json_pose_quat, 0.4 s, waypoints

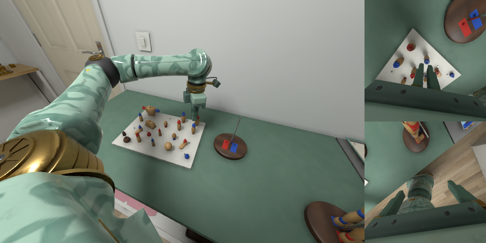R 379 -161 263, 0 0 -100, 0 -100 0, 110. L 522 349 107, -1 0 -100, -53 -85 1, 10. Base. Head 48 40. Camera 197 63 442, 51 57 -64, 74 -67 0
{"right": {"position": [0.379, -0.161, 0.263], "rotation": [0.000, 1.000, 0.000, -0.001], "gripper": 0.110}, "left": {"position": [0.522, 0.349, 0.107], "rotation": [0.004, 0.961, -0.278, -0.006], "gripper": 0.010}, "base": [0.000, 0.000, 0.000], "head": [0.838, 0.700]}

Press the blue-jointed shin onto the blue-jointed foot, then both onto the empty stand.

{"left": {"position": [0.523, 0.342, 0.097]}, "base": [0.000, 0.000, -0.001]}
